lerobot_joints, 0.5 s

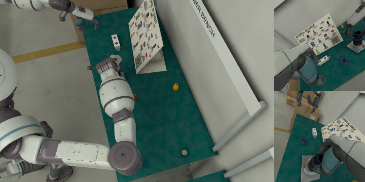R joints -39 129 79 121 75 -56 39, 693 -84 119, 1 -1 -100, 80 60 0, 42, tips 22 24 153, 30 86 155, 5 87 154. L joints 150 61 -103 114 87 -60 29, 732 216 194, -1 0 -100, -89 46 1, 38, tips 21 -18 153, 21 -98 155, 9 -54 93. Torso joints 281. Base. Camera 330 -762 1340, 28 36 -89, 78 -63 -2
{"right_j1.pos": -38.7, "right_j2.pos": 128.5, "right_j3.pos": 79.0, "right_j4.pos": 121.0, "right_j5.pos": 75.3, "right_j6.pos": -56.1, "right_j7.pos": 39.3, "right_grip.pos": 35, "right_thumb_x.pos": 21.7, "right_thumb_y.pos": 24.1, "right_thumb_z.pos": 153.0, "right_index_x.pos": 29.9, "right_index_y.pos": 86.5, "right_index_z.pos": 154.6, "right_middle_x.pos": 5.2, "right_middle_y.pos": 86.7, "right_middle_z.pos": 153.9, "left_j1.pos": 150.4, "left_j2.pos": 61.0, "left_j3.pos": -103.3, "left_j4.pos": 114.1, "left_j5.pos": 87.0, "left_j6.pos": -59.8, "left_j7.pos": 29.1, "left_grip.pos": 32, "left_thumb_x.pos": 21.3, "left_thumb_y.pos": -17.7, "left_thumb_z.pos": 153.0, "left_index_x.pos": 21.2, "left_index_y.pos": -98.0, "left_index_z.pos": 154.9, "left_middle_x.pos": 8.6, "left_middle_y.pos": -54.2, "left_middle_z.pos": 92.5, "t1.pos": 280.7, "forward.pos": 0.0, "left.pos": 0.0, "turn_left.pos": 0.0}

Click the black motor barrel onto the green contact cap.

{"right_j1.pos": -39.8, "right_j2.pos": 128.8, "right_j3.pos": 77.7, "right_j4.pos": 120.8, "right_j5.pos": 73.6, "right_j6.pos": -54.8, "right_j7.pos": 39.8, "right_grip.pos": 23, "right_thumb_x.pos": 24.8, "right_thumb_y.pos": 60.0, "right_thumb_z.pos": 142.9, "right_index_x.pos": 29.3, "right_index_y.pos": 62.8, "right_index_z.pos": 147.7, "right_middle_x.pos": 6.1, "right_middle_y.pos": 74.9, "right_middle_z.pos": 150.2, "left_j1.pos": 150.3, "left_j2.pos": 60.8, "left_j3.pos": -103.3, "left_j4.pos": 113.8, "left_j5.pos": 87.1, "left_j6.pos": -59.7, "left_j7.pos": 28.9, "left_grip.pos": 32, "left_thumb_x.pos": 21.6, "left_thumb_y.pos": -17.0, "left_thumb_z.pos": 153.1, "left_index_x.pos": 21.2, "left_index_y.pos": -98.2, "left_index_z.pos": 154.9, "left_middle_x.pos": 8.6, "left_middle_y.pos": -54.2, "left_middle_z.pos": 92.7, "t1.pos": 280.7, "forward.pos": 0.0, "left.pos": -0.1, "turn_left.pos": 0.0}
